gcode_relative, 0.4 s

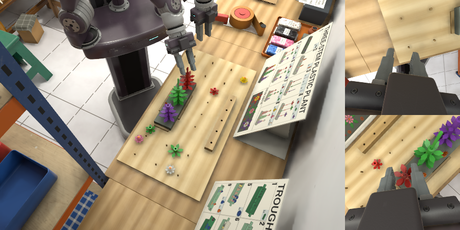R 404 101 141, 63 2 -78, 1 -100 -1, 32. L 269 243 133, 14 2 -99, 19 -98 1, 32. Camera 937 -208 873, -46 21 -87, 43 90 -1

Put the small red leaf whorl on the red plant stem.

T1 G91 G1 X12.5 Y24.5 Z40.9 A-0.3 B4.0 C8.7 S31.8
T2 G91 G1 X-0.4 Y-0.3 Z0.2
